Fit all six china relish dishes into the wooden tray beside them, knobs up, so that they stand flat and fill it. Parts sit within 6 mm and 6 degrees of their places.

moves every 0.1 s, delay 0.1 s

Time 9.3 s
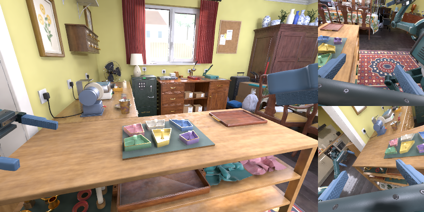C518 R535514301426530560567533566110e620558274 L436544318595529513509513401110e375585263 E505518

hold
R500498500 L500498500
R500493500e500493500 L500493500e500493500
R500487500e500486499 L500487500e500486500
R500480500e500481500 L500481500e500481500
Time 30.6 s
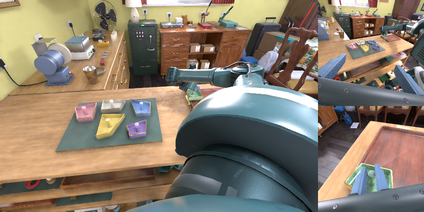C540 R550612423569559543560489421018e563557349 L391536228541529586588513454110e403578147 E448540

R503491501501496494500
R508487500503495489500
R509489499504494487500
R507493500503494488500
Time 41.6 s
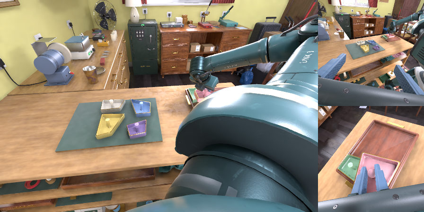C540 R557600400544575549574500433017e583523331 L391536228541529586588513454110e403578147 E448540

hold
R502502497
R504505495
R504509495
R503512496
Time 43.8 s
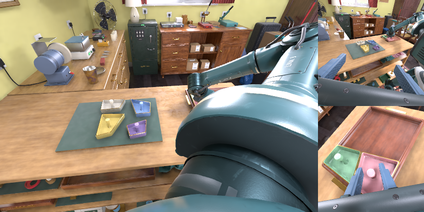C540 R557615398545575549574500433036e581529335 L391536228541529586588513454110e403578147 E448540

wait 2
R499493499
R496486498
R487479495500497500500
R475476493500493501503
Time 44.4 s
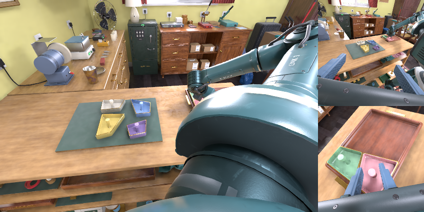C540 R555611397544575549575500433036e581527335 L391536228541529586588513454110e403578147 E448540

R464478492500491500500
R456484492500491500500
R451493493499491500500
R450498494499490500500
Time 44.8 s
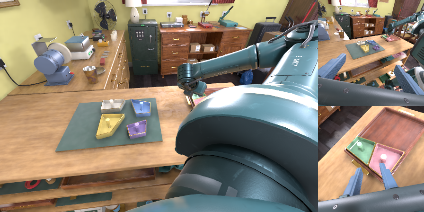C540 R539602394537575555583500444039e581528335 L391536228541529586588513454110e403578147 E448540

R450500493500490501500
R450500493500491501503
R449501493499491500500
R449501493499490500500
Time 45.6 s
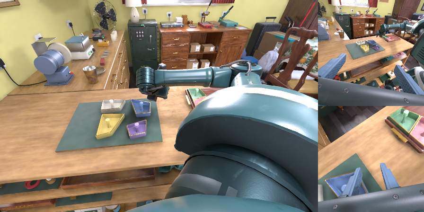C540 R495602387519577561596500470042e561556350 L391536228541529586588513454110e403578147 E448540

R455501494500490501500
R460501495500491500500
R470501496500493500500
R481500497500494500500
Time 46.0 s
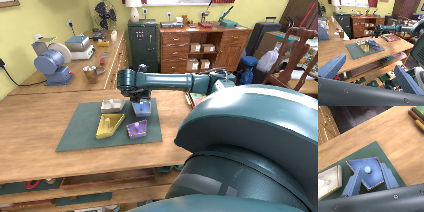C540 R476602385511577563599500484042e546565353 L391536228541529586588513454110e403578147 E448540

R491500498
hold
hold
hold
R503509505
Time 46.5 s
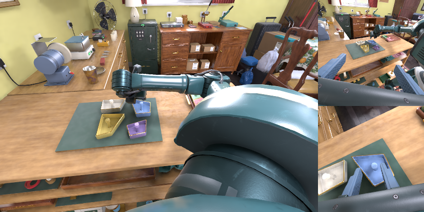C540 R472602384508577563599500488042e543566354 L391536228541529586588513454110e403578147 E448540

R504517509
R505522512
R504522512
R503518509
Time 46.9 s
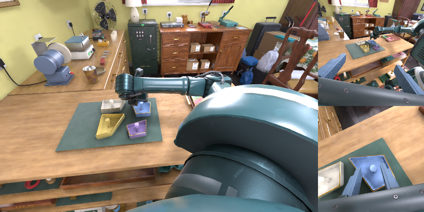C540 R474608387508577563599500488042e544567353 L391536228541529586588513454110e403578147 E448540

R501512506
R500506503
R500502501
hold
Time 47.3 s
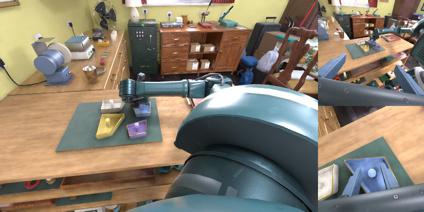C540 R474614390508577563599500488042e545568352 L391536228541529586588513454110e403578147 E448540

R500500500500500500460
R500500500500500500460
R500500500500500500464
hold
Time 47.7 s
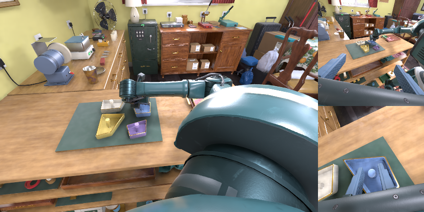C540 R474614390508577563599500488027e545568352 L391536228541529586588513454110e403578147 E448540

hold
hold
hold
hold
R500491500
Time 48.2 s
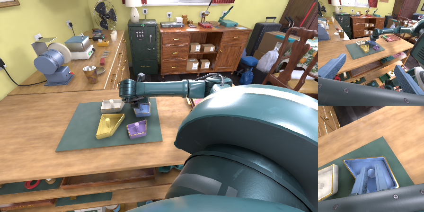C540 R474614390508577563599500487017e545568352 L391536228541529586588513454110e403578147 E448540

R501482500
R504472500
R509469501
R522472503500501501500
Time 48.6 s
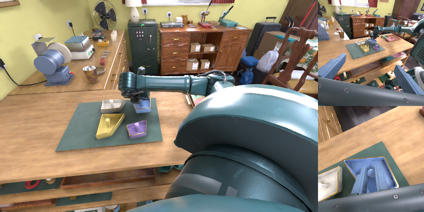C540 R476606390508577563599500488017e546566353 L391536228541529586588513454110e403578147 E448540

R535480505
R545489506500501500500
R551496507
R553499507500501500500
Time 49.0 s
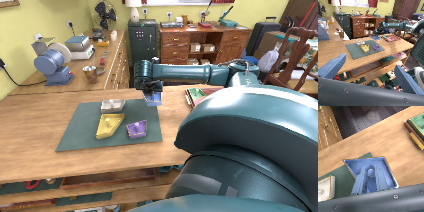C540 R492599393508577563599500487017e559556351 L391536228541529586588513454110e403578147 E448540

R553499507
R552500507500501499500
R552500507500502499500
R553499507e523462471
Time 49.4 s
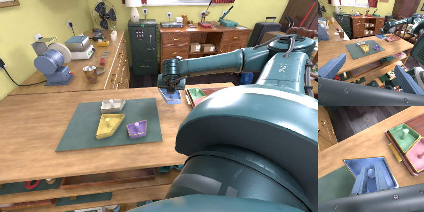C540 R515599396509577563599500485017e577536341 L391536228541529586588513454110e403578147 E448540

R553499507500501500500
R553499507
R553500507500501500500
R553500507
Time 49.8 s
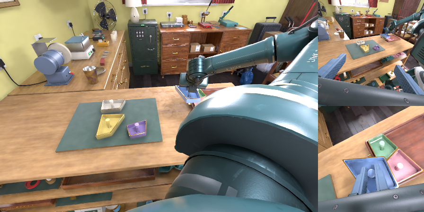C540 R538599399510577562599500484017e585521328 L391537228541529586588513454110e403578147 E448540

R552501507500501500500
R553501507501502499500
R552501507
R548502506500501500500
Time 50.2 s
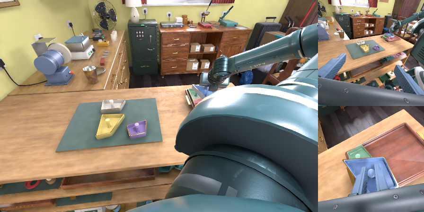C540 R561600403512577563598500482017e588513319 L391537228541529586588513454110e403578147 E448540

R542502505
R531501504500501499500
R520500502
R509500501
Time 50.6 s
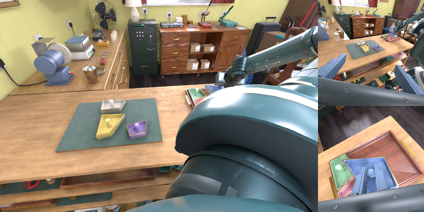C540 R577601405512577562598500481017e589510315 L391536228541529586588513454110e403578147 E448540

hold
hold
hold
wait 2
R501503498
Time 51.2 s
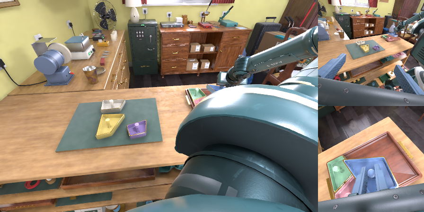C540 R578601405513577562598500480017e589510315 L391536228541529586588513454110e403578147 E448540

R502507496
R502510497
R501512498
R500515500
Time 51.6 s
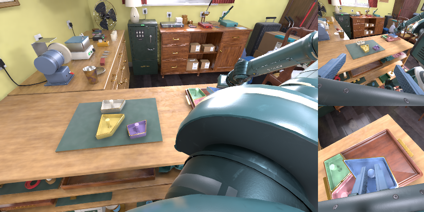C540 R579604404513577562598500481017e590512315 L391536228541529586588513454110e403578147 E448540

R500516500
R500516500
R499516500
R497513499
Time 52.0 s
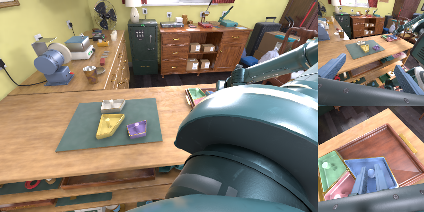C540 R579611404513577562598500481017e591518317 L391536228541529586588513454110e403578147 E448540

R497509498
R497506498
R499504499
R500502499
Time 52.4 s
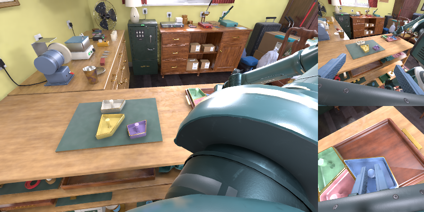C540 R578615404513577563598500481017e592521318 L391536228541529586588513454110e403578147 E448540

hold
hold
R500502499499500501519
hold
hold
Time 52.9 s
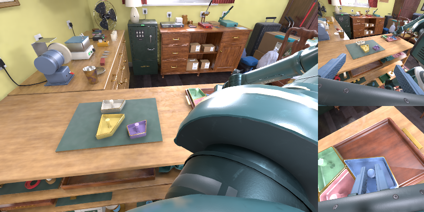C540 R578616403512577562598500481023e592522318 L391537228541529586588513454110e403578147 E448540

R500500500
hold
hold
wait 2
R499493499
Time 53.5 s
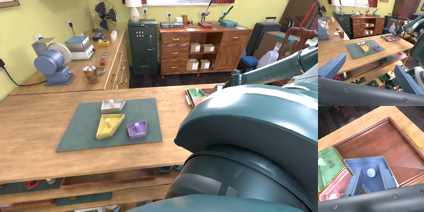C540 R578616403512577562598500481036e592522319 L391537228541529586588513454110e403578147 E448540

R497486497
R488478492501495499500e498482490
R477475488501490499503e497478487
R464478485500486500500e498482488
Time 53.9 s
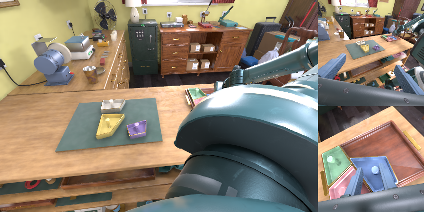C540 R574609401510577563599500485036e592517316 L391536228541529586588513454110e403578147 E448540

R454485484500484500503e500489491
R448492483500484500500e500497497
R447497484500484500500e500503502
R447500484500484500500e499505507
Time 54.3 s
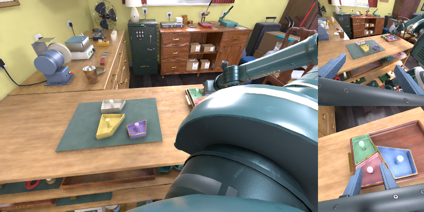C540 R554603394495577564600500508039e591512312 L391536228541529586588513454110e403578147 E448540

R447501484500484501500e498506510
R447500484500484501503e497508512
R447500485501484500500e496509515
R447500485501484500500
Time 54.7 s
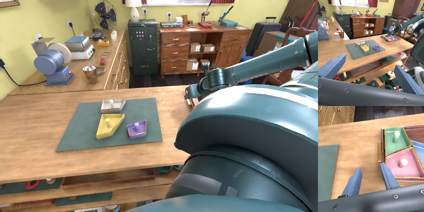C540 R531603387479577561595500532042e591515316 L391536228541529586588513454110e403578147 E448540

R446500485500484500500
R446500485500484500500
R446500485500484501500
R447500484500484501500
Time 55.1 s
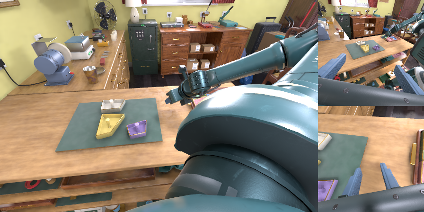C540 R508603380466576555584500554042e587520325 L391536228541529586588513454110e403578147 E448540

R447499483500484500500
R447500482500485500500
R446500482500485500500
R447500482500484501500
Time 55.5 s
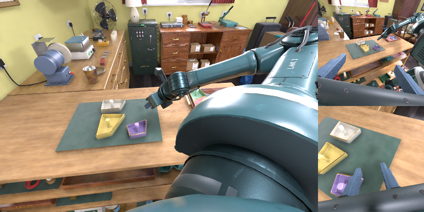C540 R484603372454576545570500572042e581531336 L391536228541529586588513454110e403578147 E448540

R448499481500484501500
R448499481500484500500
R448499481500484500500
R452500484501484501500
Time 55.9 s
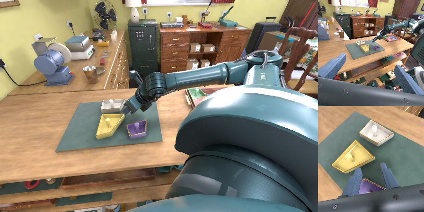C540 R462603364444576532550500587042e569548347 L391536228541529586588513454110e403578147 E448540

R459500486501485501500
R469499489500488500500
R480499493500492500500
R491500497500496501500
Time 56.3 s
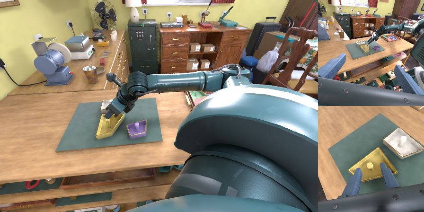C540 R445602358438576521532500595042e556560351 L391536228541529586588513454110e403578147 E448540

R498500499
hold
R500500500
R499502500
R496509501
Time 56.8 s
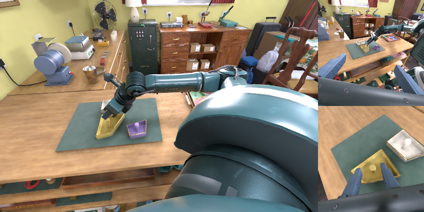C540 R444602358437575519530500596042e554561352 L391536228541529586588513454110e403578147 E448540

R492517503
R490523504
R490524503
R492519502
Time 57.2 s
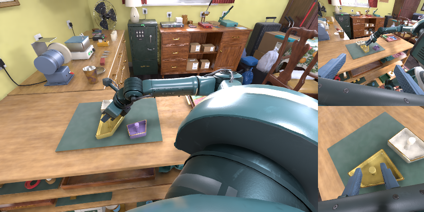C540 R441609358437575519530500596042e551565352 L391536228541529586588513454110e403578147 E448540

R494512502
R497506501
hold
hold
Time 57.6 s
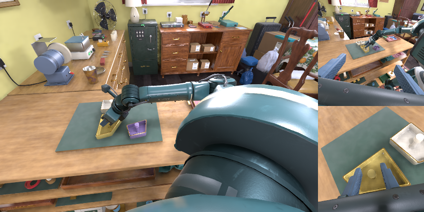C540 R439615359437575519530500596042e548568352 L391536228541529586588513454110e403578147 E448540

R500500500500500500460
R500500500500500500460
R500500500500500500460
R500500500500500500466
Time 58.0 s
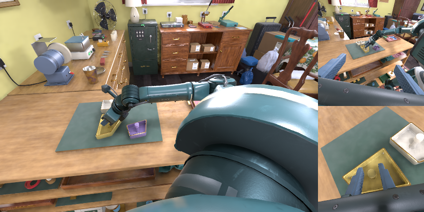C540 R439615359437575519530500596029e548568352 L391536228541529586588513454110e403578147 E448540

hold
hold
hold
hold
R500492500
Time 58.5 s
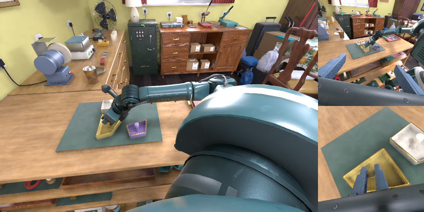C540 R439615359437575519530500596017e548568352 L391536228541529586588513454110e403578147 E448540

R501482500
R503472502500502500500
R509468505500505500500
R521472511500509500500
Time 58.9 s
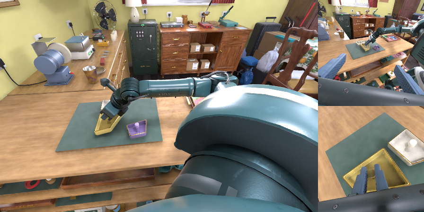C540 R440606360438576521532500595017e549566352 L391536228541529586588513454110e403578147 E448540

R533479517500514500500
R543490522500516500500
R548496525500517500500
R550500526500517500500
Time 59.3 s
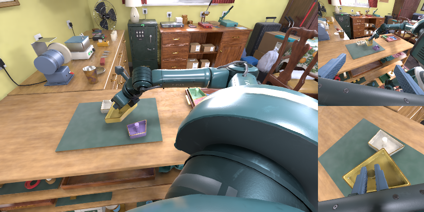C540 R455599368444576533551500586017e559557351 L391536228541529586588513454110e403578147 E448540

R550499526500516500500
R551500526500516500500
R551500526500517500500
R551500526501517500500e519471481
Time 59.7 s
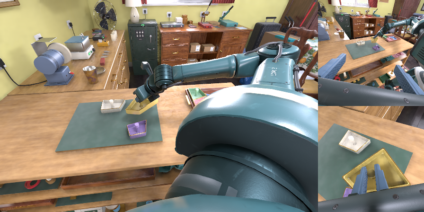C540 R477599379453576546571501571017e573541344 L391536228541529586588513454110e403578147 E448540

R551499526501517500500e519476480
R551499525500517500500e514478482
R551499526500517499500
R551500526500517499500
